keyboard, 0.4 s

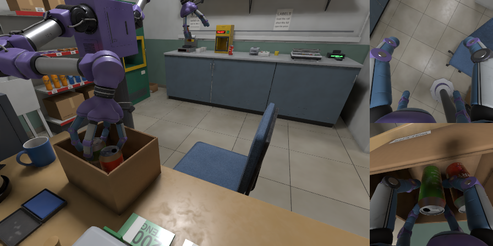R -299 360 475, -24 93 -28, 9 -27 -96, 79, tips 0 -49 179, 50 0 179, 0 50 179, -49 0 178. L 84 21 1469, 43 90 1, 65 -30 -70, 195, tips 0 110 179, 110 0 179, 0 -110 179, -110 0 179. Camera 1283, 0 48 88, 100 1 0

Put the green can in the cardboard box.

R> d4 r28 w2 index -1 0 0
